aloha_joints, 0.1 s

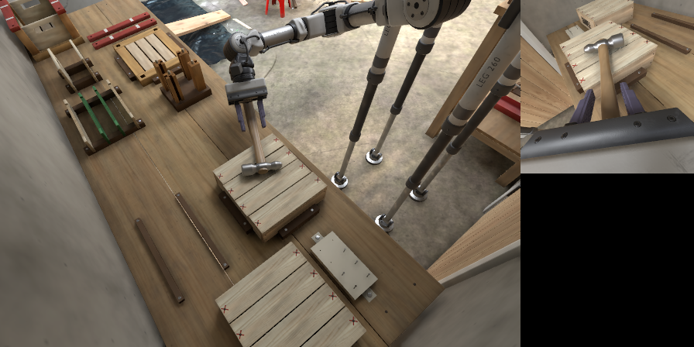R joints 100 58 -87 106 -68 74 -67, 657 -154 81, 36 78 -52, 91 -41 1, 47. Torso joints 651. Base. Camera 932 329 686, -27 -47 -84, -81 59 -7
[1.751, 1.016, -1.510, 1.856, -1.179, 1.293, -1.162, 0.43, 0.651, 0.000, 0.000, 0.000]

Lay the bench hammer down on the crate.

[1.777, 1.030, -1.514, 1.854, -1.181, 1.307, -1.159, 0.43, 0.651, 0.000, 0.000, 0.000]
